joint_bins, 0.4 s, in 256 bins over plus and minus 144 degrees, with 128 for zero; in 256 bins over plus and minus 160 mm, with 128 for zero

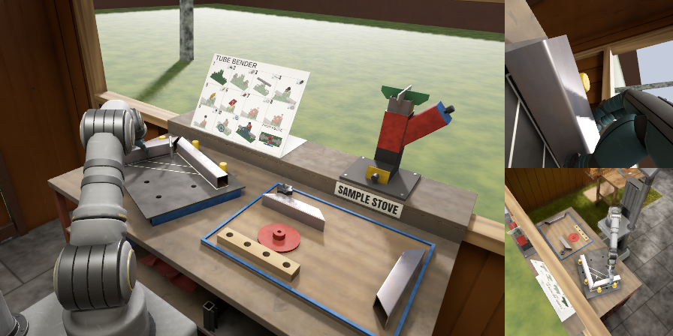R joints -45 49 3 65 -16 15 -19, 524 480 76, 47 -2 -88, 32 94 15, 34, tips 13 17 104, 18 63 105, 4 64 105. Torso joints 459. Base. Camera -133 -422 604, 72 50 -48, 59 -81 4

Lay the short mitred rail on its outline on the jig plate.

128 130 127 125 128 128 128 62 128 128 128 128 128 128 128 128 128 128 128 128 128
